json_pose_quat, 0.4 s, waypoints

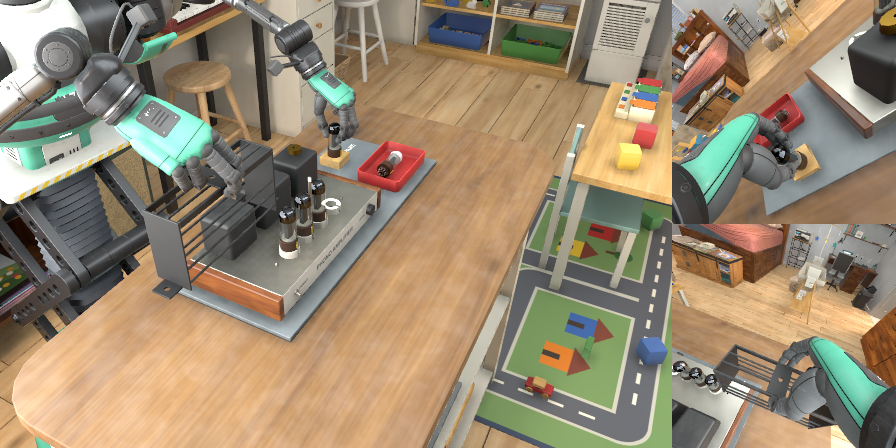R 546 -76 312, -4 37 -93, 99 13 0, 50, tips 14 14 124, 24 79 125, 6 79 125, -10 43 56, -22 42 51. L 356 445 82, 0 1 -100, -99 -12 0, 21, tips 15 -28 124, 24 -63 126, 6 -65 125, -9 -40 57, -21 -40 52. Base. Camera 1071 -517 738, -47 64 -60, 81 59 0
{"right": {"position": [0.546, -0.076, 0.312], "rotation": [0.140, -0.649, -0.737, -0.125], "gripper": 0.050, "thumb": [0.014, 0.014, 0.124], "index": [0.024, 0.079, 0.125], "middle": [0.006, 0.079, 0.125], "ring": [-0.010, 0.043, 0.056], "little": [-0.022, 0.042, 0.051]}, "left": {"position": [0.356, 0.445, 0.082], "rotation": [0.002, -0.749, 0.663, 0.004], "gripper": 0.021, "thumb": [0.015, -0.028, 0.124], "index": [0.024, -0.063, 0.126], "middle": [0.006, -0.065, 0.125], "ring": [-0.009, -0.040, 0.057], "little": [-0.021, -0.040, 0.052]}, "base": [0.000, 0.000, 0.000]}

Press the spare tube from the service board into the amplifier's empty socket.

{"right": {"position": [0.545, -0.075, 0.313], "gripper": 0.036, "thumb": [0.017, 0.041, 0.118], "index": [0.022, 0.066, 0.123], "middle": [0.006, 0.066, 0.122], "ring": [-0.010, 0.042, 0.056], "little": [-0.021, 0.041, 0.052]}, "left": {"position": [0.356, 0.445, 0.122], "gripper": 0.007, "thumb": [0.017, -0.042, 0.120], "index": [0.023, -0.055, 0.124], "middle": [0.006, -0.059, 0.123], "ring": [-0.009, -0.041, 0.057], "little": [-0.022, -0.042, 0.051]}}
